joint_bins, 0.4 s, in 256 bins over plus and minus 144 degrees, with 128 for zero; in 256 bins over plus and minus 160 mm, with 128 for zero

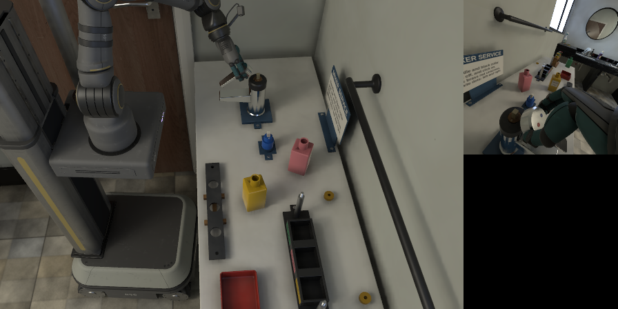R joints -92 21 -52 110 -30 62 150, 425 184 184, 45 9 -89, 12 -99 -4, 36, tips 13 11 105, 17 60 105, 3 58 106. Torso joints 487. Base. Camera 428 -743 1007, -2 60 -80, 100 4 0

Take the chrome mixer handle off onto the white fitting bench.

128 128 131 125 130 132 123 68 128 128 128 128 128 128 128 128 128 128 128 128 128
